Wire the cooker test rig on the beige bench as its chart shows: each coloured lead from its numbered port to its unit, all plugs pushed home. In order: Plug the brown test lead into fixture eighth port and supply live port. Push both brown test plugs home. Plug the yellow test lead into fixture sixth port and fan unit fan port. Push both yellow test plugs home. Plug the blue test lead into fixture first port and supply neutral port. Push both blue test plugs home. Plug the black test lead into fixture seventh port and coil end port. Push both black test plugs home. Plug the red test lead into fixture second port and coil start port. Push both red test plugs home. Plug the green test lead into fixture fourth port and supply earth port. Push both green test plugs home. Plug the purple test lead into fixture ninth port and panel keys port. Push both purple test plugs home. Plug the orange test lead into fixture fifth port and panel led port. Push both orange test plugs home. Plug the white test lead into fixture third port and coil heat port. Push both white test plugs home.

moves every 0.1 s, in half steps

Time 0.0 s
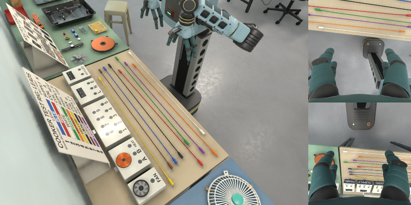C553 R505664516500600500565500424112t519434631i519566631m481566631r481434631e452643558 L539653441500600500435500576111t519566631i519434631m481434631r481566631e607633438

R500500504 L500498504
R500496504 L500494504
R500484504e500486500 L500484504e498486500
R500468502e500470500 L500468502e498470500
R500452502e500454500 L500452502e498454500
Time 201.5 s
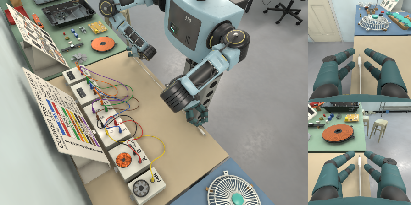C553 R475718518450548572582500557020t519482631i519518631m481518631r481481631e451645511 L569717384549542424416500446020t519518631i519482631m481481631r481519631e529647367

hold
R504516500500498500500 L498518500500498502500
R506532500500494500500 L496532500500496502500
R504542500 L498542498
R500540504 L502540496e514524502
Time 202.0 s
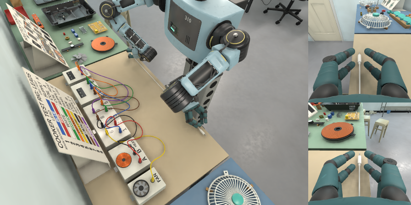C553 R475721518449548571581500559020t519482631i519518631m481518631r481481631e452648509 L568721384550542424417500444020t519518631i519482631m481481631r481519631e530649368

R496530510 L508532490e522522492
R492520516 L512522486e526518484
R488512518 L516514482e526512478
R486508520 L516508478e526508476
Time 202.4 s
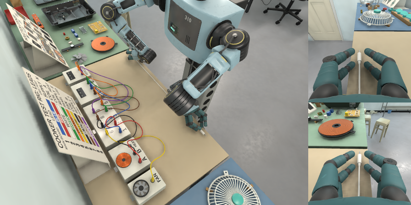C553 R474725520448548571580500559020t519482631i519518631m481518631r481482631e453649509 L570725382551542425417500444020t519518631i519482631m481481631r481519631e533652366

R486506522 L516504478e524504474
R486506522e500492524 L514502480e522504476
R488506520m500501501r500499501 L510502488
hold
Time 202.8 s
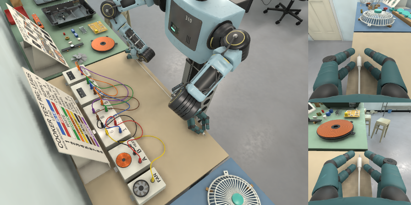C553 R472726522448549570580500559020t519482631i519518631m481517630r481483630e453647512 L572726378551542425417500444020t519518631i519482631m481482630r481518631e537653363

Lm500500501
Rr500498502
Rm500503502r500497502 Lr500500501
Lm500499501
Rt500505500i500495500m500497501r500503501 Lt500495500i500505500m500504501r500496501
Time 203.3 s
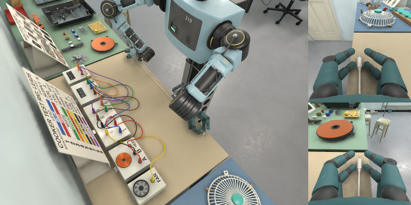C553 R472725523448549570580500559020t519482631i519518631m481517631r481483631e453647513 L572725378551542425417500444020t519518631i519482631m481483631r481518631e537653362

Rm500496501 Lm500504500r500495500
Rt500505500i500495500m500496500r500504500 Lt500495500i500505500m500505500r500494500
Rt500506500i500495500m500495500r500505500 Lt500495500i500505500m500506500r500493500
Rt500505500i500495500m500494500r500506500 Lt500495500i500505500m500506500
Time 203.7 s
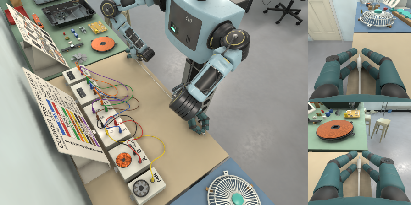C553 R472725523448548570580500559007t518489631i519512631m481515632r481485631e453647513 L572725378551542425417500444007t519511631i519488631m481486632r481514632e537653362

Rt500506500i500495500 Lt500495500i500505500m500506499r500493499
Rt500506500i500495500m500494500r500506500 Lt500495500i500505500m500507499r500492499
Ri500495500m500493499r500507499 Lt500495500i500505500m500503499r500497499
Ri500495500m500492499r500507499 Lt500499499i500503499m500506498r500494498
Rt500502499i500498499m500495498r500504498 Lt500498498i500506497m500509496r500491496
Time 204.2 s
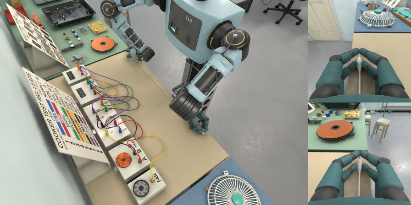C553 R472725523448548571580500559000t518494632i519508632m481512632r481487632e453647513 L572725378550542425417500444000t519506631i519492632m481487632r481512632e537653362

R498506504t500505497i500493496m500491496r500509496 L500502502t500498498
R498502502t500506497m500490496 L500496502
R500494500i500493497r500510497 L498490504r500491496
R502484498r500509497 L498478504i500504498
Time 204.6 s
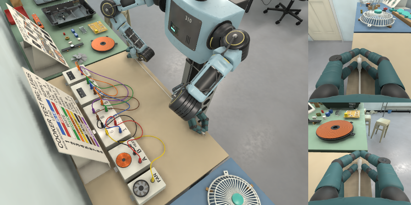C553 R472725523448549571581499559000t518495631i519507631m481511632r481488631e452647513 L572725378550542425417500444000t519507630i519494631m481488631r481512632e537653362

R502472498 L498470504
R504462498 L500464504
R504460498 L502462502
R504462498 L502464502
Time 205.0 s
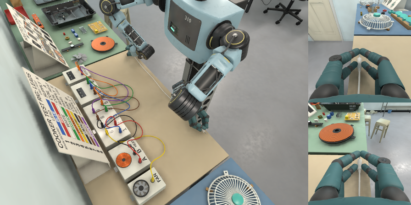C553 R472720523448549570581500559000t518496631i519508631m481511632r481488632e452644515 L572720379550543425417500444000t519507630i519494630m481488631r481511632e537650360

R504468498e498486516 L502468502
hold
L502490502
R502496500 L502496500
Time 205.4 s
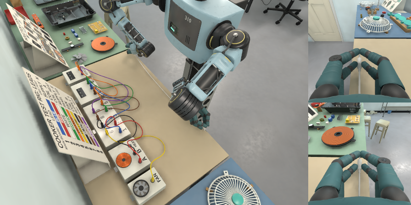C553 R472716522448549570581500559000t518496631i519508631m481511632r481488632e451642517 L572716379550542425417500444000t519507630i519494630m481488631r481511632e537648359

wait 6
R502500502
hold
hold
R502500500
hold
hold
R496492496 L498496498
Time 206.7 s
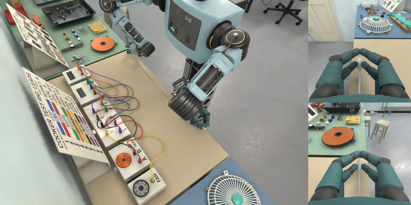C553 R472716523448549571581500559000t518496631i519508631m481511632r481488632e451642517 L572716379550542425417500444000t519507630i519494630m481488631r481511632e537648359

R492484492 L494488496
R482470484498502500500 L486478490500498500500
R474456474496502502500 L480468484502496504500
R464440458488506502500 L472456478502492512500
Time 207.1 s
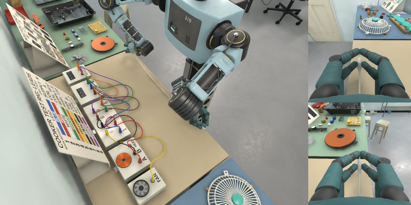C553 R469713520449549570581500559000t518496631i519508631m481511632r481488632e451638518 L569713378551543425418499443000t519507630i519494630m481488631r481511632e536645357

R454428438480512502500 L464446474504488520500
R439418408468518502500 L454434468506480532500
R429412381458524504500 L444428464508474544500
R439412366448528504500 L434424460510466552500
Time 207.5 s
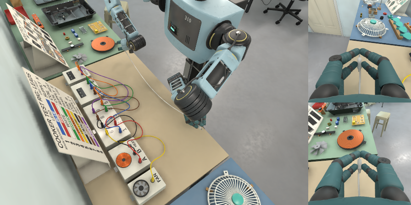C553 R461701508455559567586509551000t518496631i519508631m481511632r481488632e450627524 L562704373551553432424490436000t519507630i519494630m481488631r481511632e541631349

R459418364442532504500 L424426461512464558500
R485428368438534504500 L414430459512462562500
R503436370436536504500e492466482 L406434461512460564500
R513448368436536504500 L406440465512460564500
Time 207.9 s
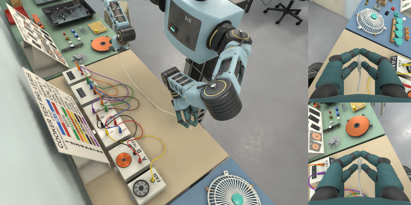C553 R456690486464578552593524529000t518496631i519508631m481511632r481488632e449620524 L549693367543573446446473420000t519507630i519494630m481488631r481511631e557614339

R515458362436536504500 L410446469512460564500
R515470352436536504500 L412456473512462564500
R515478344434536504500e486490440 L412464477512462564500
R515486338434536502500 L406472479512460564500
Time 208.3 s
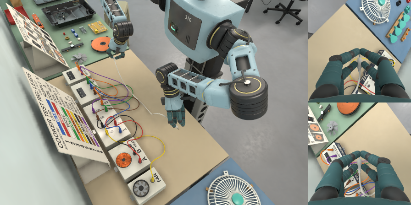C553 R458684463470591529595532500000t518496631i519508631m481511632r481488632e447617516 L534686363525588460475466409000t519507630i519494630m481488631r481511631e572608336

R515494336434536502500 L400482481512460566500
R517502334434536502500 L392494481514460566500
R519512334434536502500 L390506483514462566500
R521520334432536503500 L388520483514462566500
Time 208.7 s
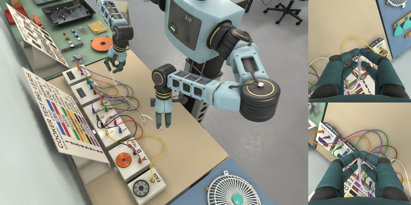C553 R460684436471596503591529471000t518496631i519508631m481511632r481488632e446619503 L517684360500595469508469405000t519507630i519494630m481488631r481511631e577609336

R521530336432536503500e505540418 L390532485512460566500e494524498
R519538344432534503500 L400546487514460564500e492530498
R517546356436532502500 L412554489514464562500
R513552376442528502500 L428560493512468556500
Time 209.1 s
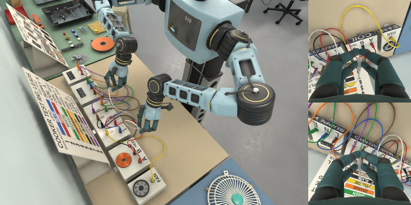C553 R463690410467591476583516446000t518496631i519508631m481511632r481488632e447626491 L499690357474593473537484409000t519507630i519494630m481488631r481511631e576614335

R507556398452524502500e512544464 L444560494510474548500e498560498
R501556424464518502500e520554462 L460556496506480534500e500562500
R498554446474512502500e518548472 L474550496504488524500e502560502
R498546466 L484540498502494514500e504548502
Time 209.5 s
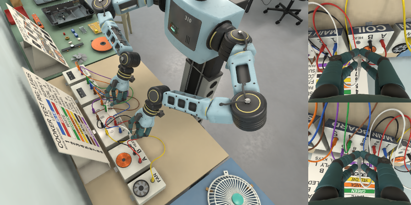C553 R463698396463584462576504435000t518496631i519508631m481511632r481488632e450634483 L491699355458587472551497414000t519507630i519494630m481488631r481511631e576622335

R496534480 L490528500e502532502
R498522492 L496518502e498518502
Le496510502
hold
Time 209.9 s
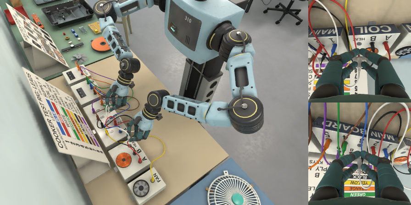C553 R462703393462583459575502434000t518496631i519508631m481511632r481488632e451637482 L489703354456585472552499414000t519507630i519494630m481488631r481511631e576626336

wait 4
R500498502
R500498504 L500498504
hold
hold
hold
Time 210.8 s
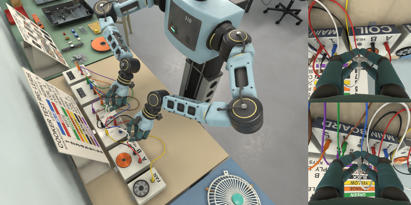C553 R462703393462583459575502434000t518496631i519508631m481511632r481488632e451637482 L489703355456585473551499414000t519507630i519494630m481488631r481511631e576627336

R500510502498500500500 L500510502502500500500
R500520502 L500520502e500518502
R500530502496500500500 L500530502504498502500e500526504
R500532502 L500534502e502528504
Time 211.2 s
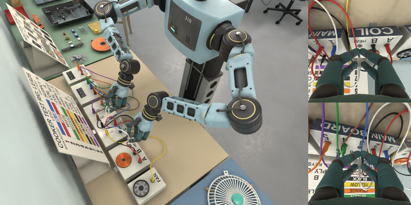C553 R462706393462583458575501434000t518496631i519508631m481511632r481488632e451638482 L489705355456586474552500414000t519507630i519494630m481488631r481511631e576629336

R502534502496500500500 L500536500504500502500r500492497e502526504
R502532502496500500500 L500534500504500502500e502524504
R502524502 L500524500e502520504
hold
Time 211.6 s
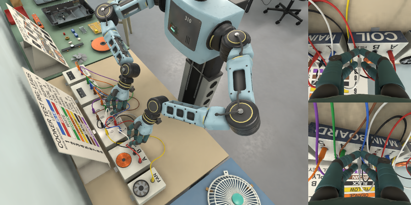C553 R462711393462582457575500434000t518496631i519508631m481511632r481488632e452641482 L489711355455586475552503415000t519507630i519494630m481488631r481511631e576633337

hold
R500500504
hold
hold
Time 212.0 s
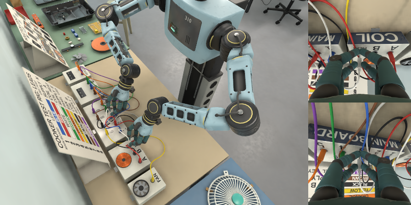C553 R462711393462582457575500434000t518496631i519508631m481511632r481488632e452641482 L489711354455586475552503415000t519507630i519494630m481488631r481511631e576633337

hold
hold
R502500502500500502500 L502502504500500498500
R502504502 L502504504e496508502
R502506502 L500506504e498516504
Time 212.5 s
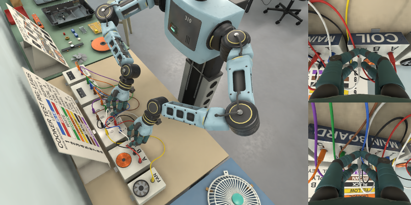C553 R462712393461581457575500434000t518496631i519508631m481511632r481488632e453641482 L489712355456586476552502415000t519507630i519494630m481488631r481511631e576634337

R502508502 L500508502500500498500e500516504
R500510502 L500510502
R500510502 L502510502
hold
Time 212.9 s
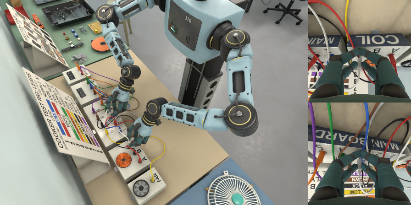C553 R462713393461581457575501434000t518495631i519507631m481511632r481488632e453642482 L489713355456587476552502415000t519507630i519494630m481488631r481511631e576636337

L502504502
hold
hold
hold
R500506504506500496500t500506498i500491497m500490496r500511496 L500502502504500494500t500496498i500506497m500510496r500490496
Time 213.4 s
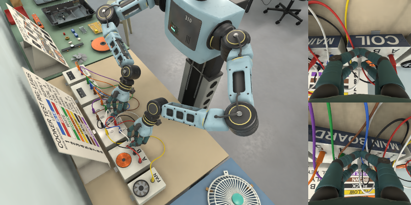C553 R462713393461581456575500434000t518495631i519507631m481511632r481488632e453642482 L489714355456586475552502415000t519506630i519494630m481488631r481511631e576636337

R500506502512500490500t500506497i500491496m500489495 L500502502506500488500
R500508502516500486500i500490496 L498504500510500482500r500489496
R500508504518500484500t500506497 L498504500512500480500m500510496
R500508504518500484500 L498502500512500482500
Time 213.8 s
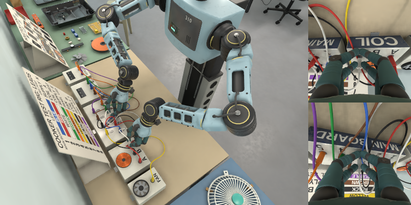C553 R462713393466586462575501434000t518496631i519507631m481510631r481489632e453641480 L489714354463590479552502415000t519506630i519494630m481489631r481511631e574635337

R500508504518500484500 L498502502510500484500
L498502504508500488500
Rm500490496
L500502502
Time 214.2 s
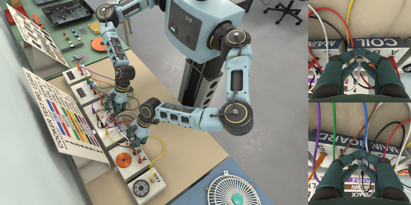C553 R462714393471590468575500434000t518496631i519507631m481509631r481489631e453640479 L489714355469594483552502415000t519506630i519494630m481489631r481511631e572635337

Lm500510496
hold
Rr500510496
hold
hold
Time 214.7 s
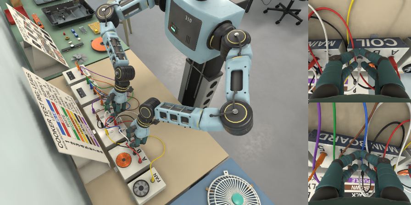C553 R462714393472591468575500434000t518496631i519507631m481509631r481489631e453640479 L489714355469594484552502415000t519506630i519494630m481489631r481511631e572635337

Rt500505498i500492497m500492497r500509497 Lt500498499i500505498m500509497r500491497
Rt500498499i500499498m500498498r500503498 Lt500503500i500499499m500503498r500497498
Rt500490500i500507500m500505500r500496499 Lt500508501i500492501m500497500r500504500
Rt500488500i500510500m500507500r500494500 Lt500510501i500490501m500495500r500506500
Ri500511501m500507500r500494500 Li500491501m500495500r500506500
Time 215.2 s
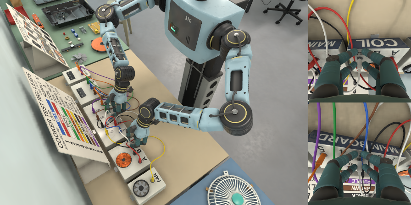C553 R462714393472591469575500434008t518487630i519511630m481514631r481486631e453640479 L489715355470594484552502415009t519513630i519487631m481486631r481515631e572635337

Ri500510502 Lm500495500
Rt500496501i500509502m500502500 Lt500504501m500496500r500502500
Rt500496501
R500498500504500498500i500508501 L500496500500500498500t500503501m500499500
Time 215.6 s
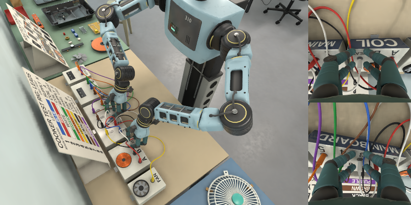C553 R462714393472591469575501434016t518483631i519516630m481517631r481483631e453640479 L489714355470594484552502415016t519516631i519483631m481482631r481517631e572635337

R498488500508500494500i500507502 L498488500500502496500t500503501
R496478498510500490500r500501500 L496478500500502494500
R496468498512500486500t500501500i500503501m500499500 L496472500500502494500t500499500m500501500
R498470498510500488500t500502500i500497500 L498474502498500494500
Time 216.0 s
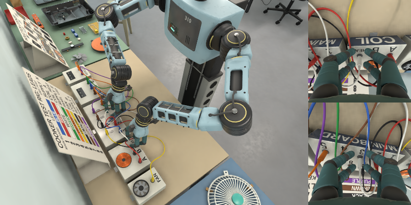C553 R462711393477594474575500434024t518482631i519522632m481517631r481483631e453639478 L489712354473595484552501414018t519518631i519483631m481482631r481517631e571633337

R500480500508500492500i500495499
hold
L500496502500500500500
L500498502
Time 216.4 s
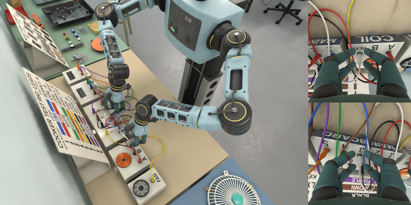C553 R462709392479595477575500434018t518483631i519517631m481517631r481484631e453637477 L488710354474595484552500414017t519517631i519483631m481483631r481517631e570633337

hold
hold
Rt500505500i500495500m500496500r500504500 Lt500494500i500505500m500504500r500495500
hold
Rt500506500i500495500m500496500r500504500 Lt500494500i500505500m500504500r500495500
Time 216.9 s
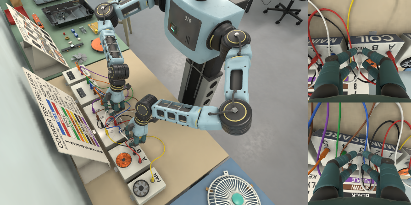C553 R462709392479595477575500434010t518487631i519513631m481514631r481487631e453637477 L488710354474595484552500414009t519512631i519487631m481486631r481514631e571633337

Rt500506500i500495500m500496500r500504500 Lt500494500i500505500m500504500r500495500
Rt500506500i500495500m500496500r500504500 Lt500494500i500505500m500504500r500495500
Rt500506500i500495500m500496500r500504500 Lt500494499i500505500m500504500r500495500
Ri500495500m500496500r500504500 Lt500494500i500505500m500504500r500495500
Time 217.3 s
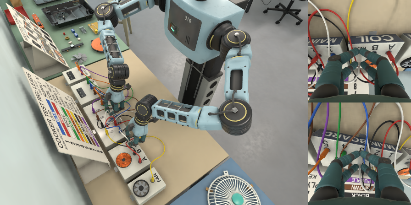C553 R462709392479595477575500434000t518494632i519509631m481510631r481490631e453637477 L488710354474595484552500414000t519506631i519492631m481489631r481510632e571633337

Rt500501500i500497500m500500501r500501500 Lt500494500i500505500m500499500r500500499
Rt500507497i500491496m500491496r500509496 L500500502i500506500m500499500
Rt500514493i500480490m500480490r500520490 Li500508499r500500499
R500502502t500521488i500471481m500470482r500530482 L498502500t500496498i500505498m500502499r500497499
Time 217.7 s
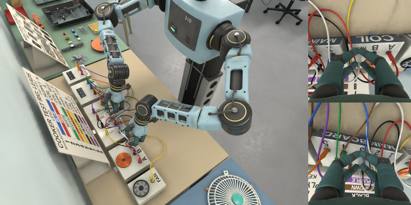C553 R462709392479595477575500434000t518496631i519507631m481508631r481492631e453637477 L488710354474595484552500414000t519504633i519492633m481488631r481510631e571633337

R502504502t500521487i500469479m500469480r500531480 L500504500t500491495i500512493m500510496r500490496
R502508502 L500506502
R500512502 L500510502t500491496i500512494r500491497
R500516502 L500512502
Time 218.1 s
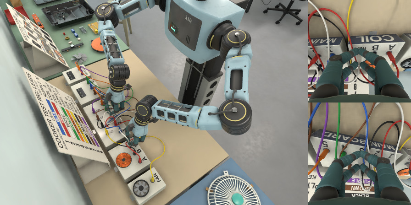C553 R462710392479595477575500434000t518497630i519506631m481507630r481493630e453638477 L488711354473595484552500414000t519503632i519492632m481490631r481508630e570633337

R498520502r500529481 L500516500
R498522502m500471481 L500518500
R498524500 L498520500
R498524500 L498520500
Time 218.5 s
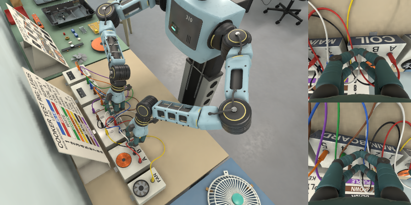C553 R462711393478595476575500434000t518497630i519506631m481506629r481494629e454638477 L488712354473595483552500414000t519503632i519492632m481490630r481508631e570634338

Rt500519488i500471480m500473483r500527483
Rt500520488i500470479m500473482r500527482
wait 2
R496514500t500518489i500472481m500474484r500526484 L500508500t500493496i500511495m500507497r500492497
R496506500t500508494i500484490m500486492r500515492 L500502500t500501498i500504497m500502499r500498499
